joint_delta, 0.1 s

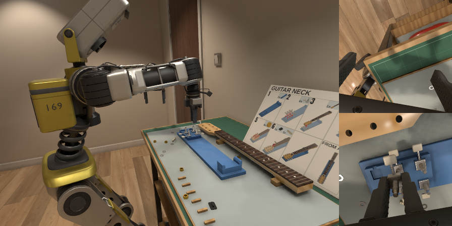R joints 95 10 -106 65 -79 79 70, 530 -42 101, -1 0 -100, -30 -95 1, 19. L joints 99 52 -97 92 -85 89 -104, 483 280 164, 0 0 -100, 60 -80 0, 110. Torso joints 391. Base. Camera -76 -794 402, 51 82 -26, 84 -54 -8

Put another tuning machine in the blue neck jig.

R481437503433496497487481 B500500500
